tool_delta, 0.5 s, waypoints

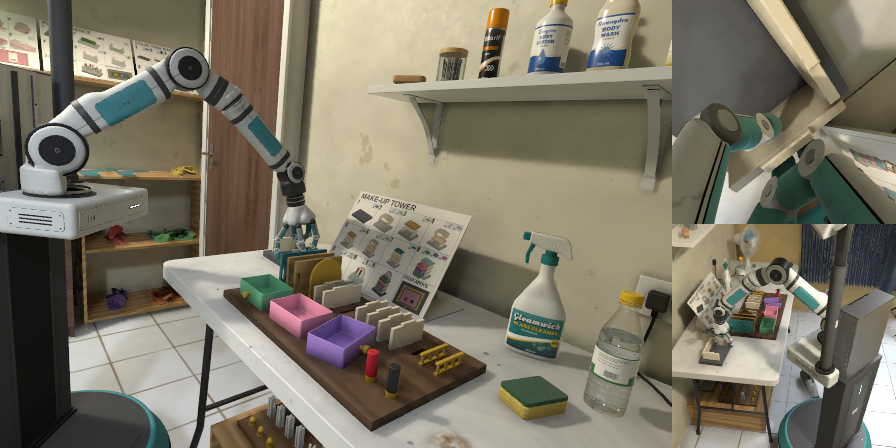R -69 349 1237, 25 97 1, 58 -14 -80, 19, tips 0 -17 147, -20 7 93, 10 14 147, -10 14 147, -86 -28 143. Base. Camera 1153, 2 20 98, 100 -10 0

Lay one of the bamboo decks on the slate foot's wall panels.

R504505479501500499501t500500500i500500501m500500500r500500500l493497498 B500500500
